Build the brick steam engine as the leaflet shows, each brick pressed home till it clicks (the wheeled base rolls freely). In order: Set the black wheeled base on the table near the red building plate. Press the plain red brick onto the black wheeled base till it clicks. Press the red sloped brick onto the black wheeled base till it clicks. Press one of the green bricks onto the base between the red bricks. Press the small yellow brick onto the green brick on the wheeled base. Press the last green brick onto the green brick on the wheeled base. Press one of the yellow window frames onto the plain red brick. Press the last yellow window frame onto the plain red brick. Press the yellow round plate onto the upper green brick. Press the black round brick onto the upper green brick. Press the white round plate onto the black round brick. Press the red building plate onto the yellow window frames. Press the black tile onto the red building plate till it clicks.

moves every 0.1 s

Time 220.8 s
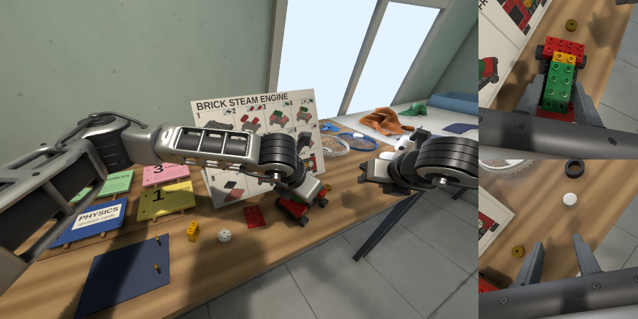C535 R592578335521577561595500468041e625521246 L542580326549579537560500420041e443534311

L500494500
L500495500
hold
hold
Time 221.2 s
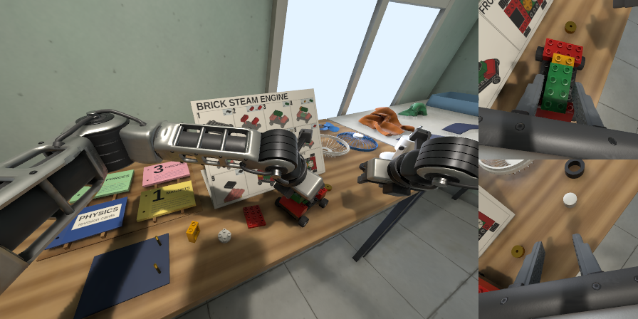C535 R592578335521577561595500468041e625521246 L542578326549579537560500420041e443533311

L500502501
L500503502500500500479
hold
hold
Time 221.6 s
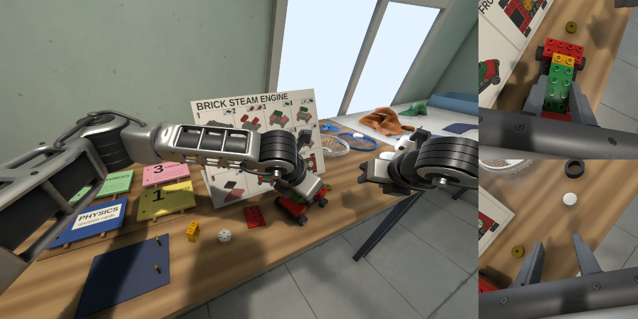C535 R592578335521577561595500468041e625521246 L542579326549579537560500420031e443533311

hold
L500499500
L500491500
L500481500
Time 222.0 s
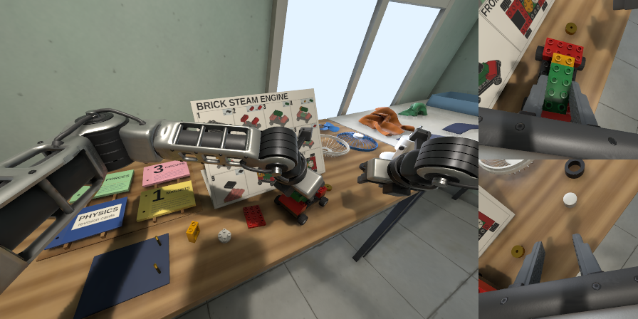C535 R592578335521577561595500468041e625521246 L542576326549579537561500420031e443533311

L499471498e500481499
L498470497
L498492497
L499519498
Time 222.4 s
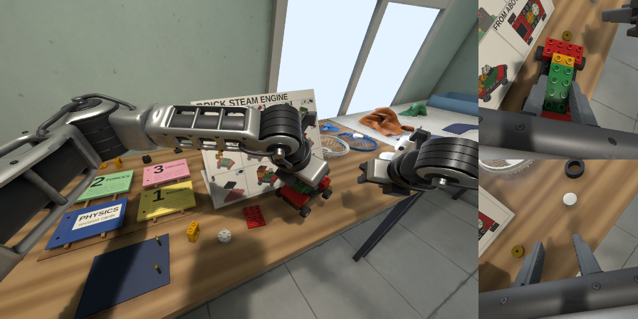C535 R592578335521576561595500468041e625521246 L541570325549579537560500420031e442527310

L499527499
L499520499
L500511499
hold
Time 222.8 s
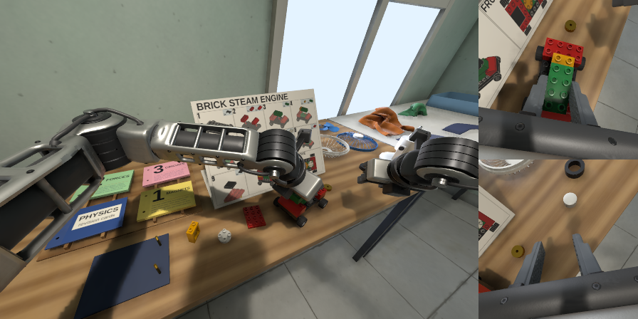C535 R592578335521577561595500468041e625521246 L541578325549579537560500420031e442532311

hold
hold
L501500501
hold
L501501500
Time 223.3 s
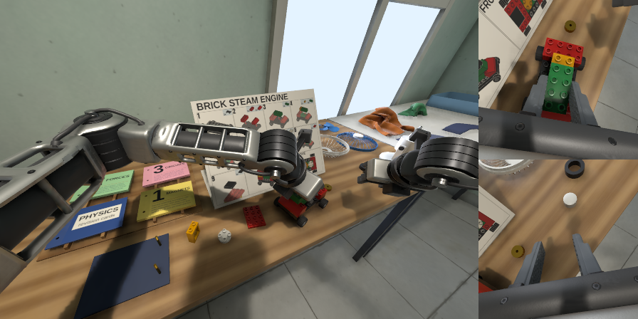C535 R592578335521577561595500468041e624521246 L541578325549579537560500420031e442532311

L500501500
hold
hold
hold
L500502500
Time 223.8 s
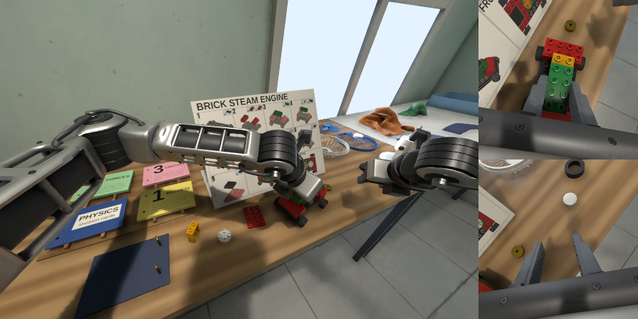C535 R592578335521577561595500468041e624521246 L541578325549579537560500420031e442533311

L500504500
L500508500499500501500
L500513500
L499516500498500503500
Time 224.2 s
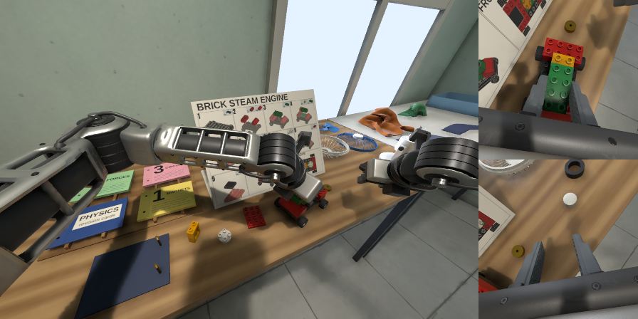C535 R592578335521576561595500468041e625521246 L542580326550578538560500420031e443534311

L499519499
hold
L498515499
L498508498498499502500
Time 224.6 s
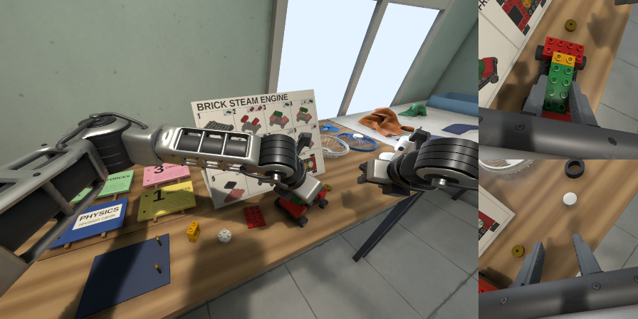C534 R592578335521576561595500468041e625521246 L542580326549578538560500420031e443534311

L498502498499499501500
L499500499500499500500
hold
hold
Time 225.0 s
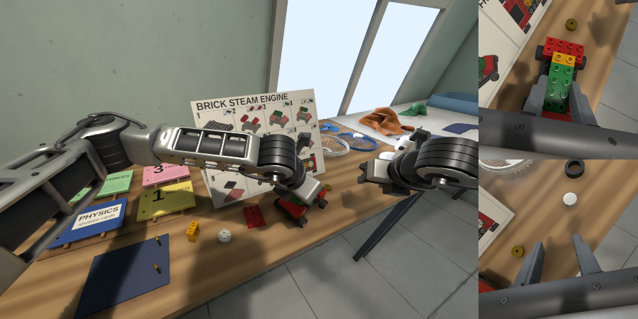C535 R592578335521577561595500468041e625521246 L541580325549578538561500421031e442534311

hold
R502495507500495500500 L500500500499500500510
R504489516500489500500 L500499500
R505485522500485500500 L500491500
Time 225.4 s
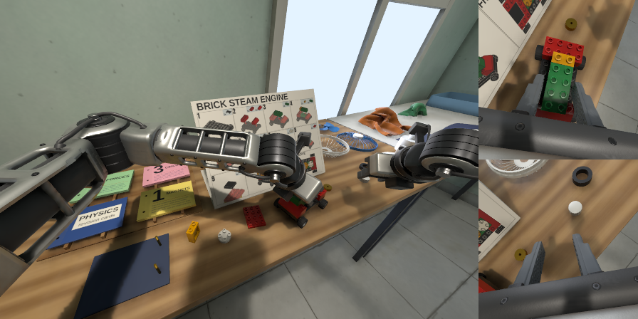C535 R593575339514577563598500478041e625521245 L541579325549579537561499421041e442534311

R505483525500483500500 L498482500e499486499
R505483525500483500500 L490477499501498500500
R504485521500485500500 L478478498501495500500
R502491512500490500500 L463484496500491500500
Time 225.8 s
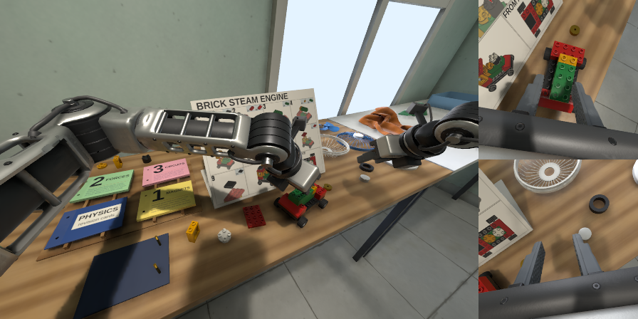C535 R595568349499577564600500501041e624519247 L534570324547578540565500424041e438528310

R501497504 L452491497500489500500
L446495499500488500500
L444497500500488500500e455496487
L444498502500488500500e454498484
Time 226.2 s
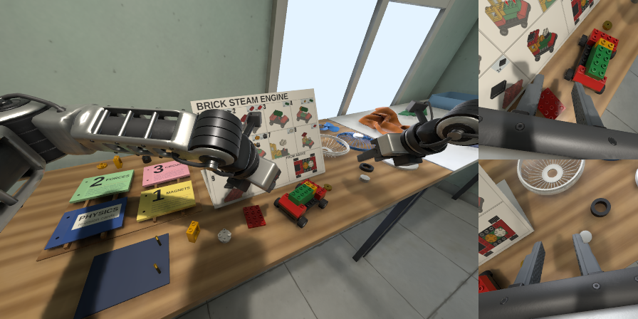C535 R595568349498577564600500503041e624519248 L511568324540578548577500437041e420526306

L444498504500488500500e455500480
L444499506500487500500e455500476
L445500508500487500500
L445499510500488500500
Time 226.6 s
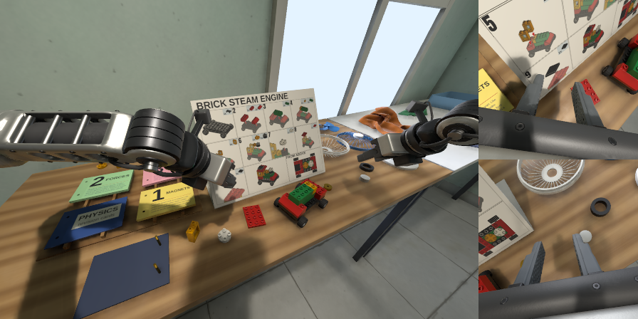C535 R595568349498577564600500503041e624519248 L487567327530578555588500452041e401526296

L445499511500488500500
L445500512500488500500
L446500513501488501500e468504464
L447500515501488501500e474501465
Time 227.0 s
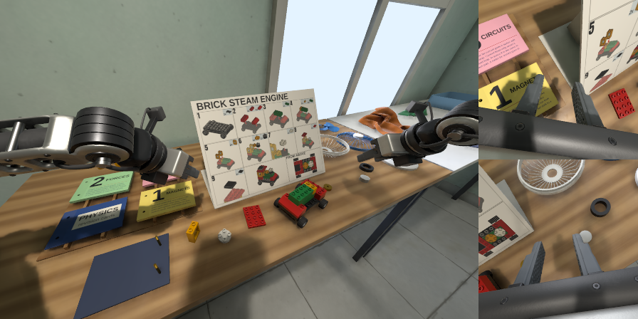C535 R595568349498577564600500503041e624519248 L463567332520577561595500469041e385529281

L447500517500488500500
L447501519500487500500
L447501520501487500500
L448502521501488500500
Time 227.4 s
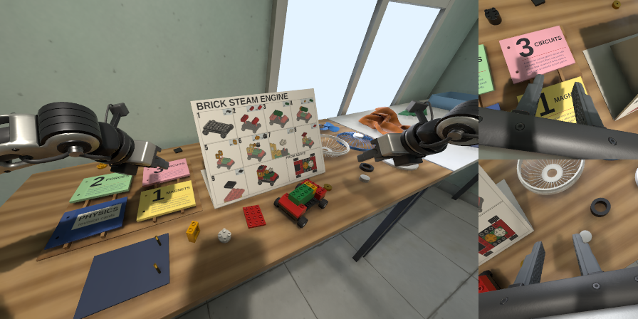C535 R595568349498577564600500503041e624519248 L440567340509577563599500487041e376531267

L449502522500488501500
L450502524500488501500
L450503525501488500500
L451504526501487500500
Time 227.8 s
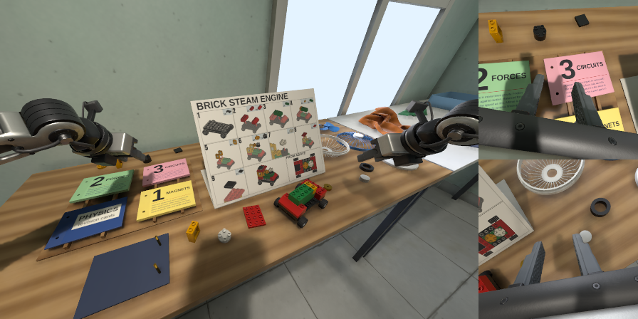C535 R595568349499577564600500503041e624519248 L418568351497576564600500505041e374533261

L452504527501487500500
L454505529501488500500
L454505531501488501500e505498511
L456507532500488501500e507498516
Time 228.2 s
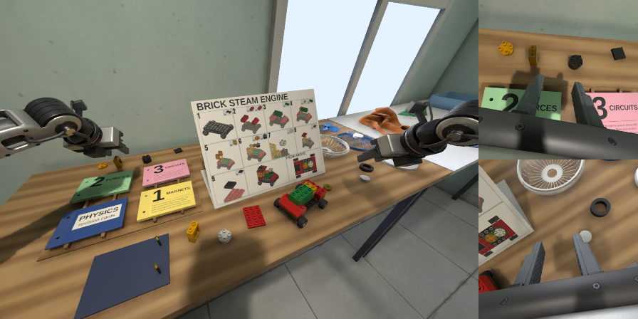C535 R595568349499577564600500503041e624520248 L398571364485576563597500523041e375533263

L460509531501488500500e509498519
L465512528501489500500
L472512525501491501500
L481514518500493501500
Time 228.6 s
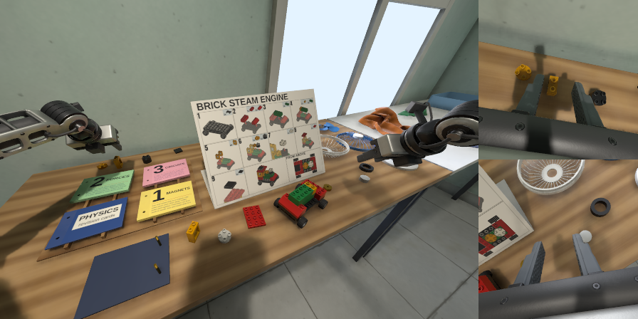C535 R595568349499577564600500503041e624519248 L384576376475576560593500538041e379533271

L490514511500495500500
L496509505
L499503502
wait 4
R500501499 L501500500
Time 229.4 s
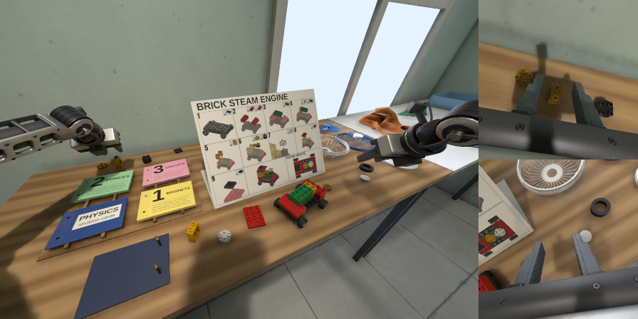C535 R595568349499577564600500503041e624519248 L382579378474576560591500541041e380534274

hold
hold
hold
L501508500
